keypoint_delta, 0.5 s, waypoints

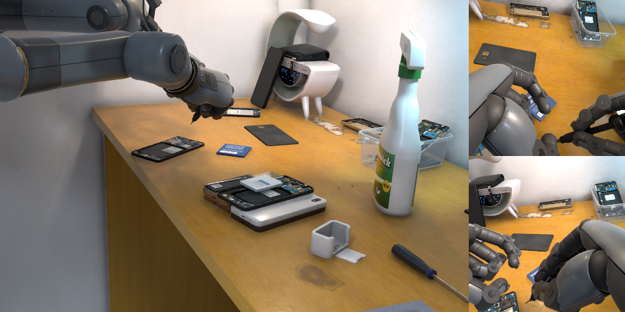R -51 269 1050, -21 68 70, 95 -2 31, 0, tips 20 39 123, 24 52 123, 6 56 125, -14 43 56. L -66 270 1094, 26 71 -66, -76 -27 -59, 13, tips 17 -26 108, 26 -67 109, 6 -44 75, -13 -40 67. Base. Camera 377, 1 32 95, 100 -4 0

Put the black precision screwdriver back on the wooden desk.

R500502501500498502499497502t499510497i500498499m500492496r500500500 L502503495496500498503502503t500500500i500500500m500500500r500500500 B500500500
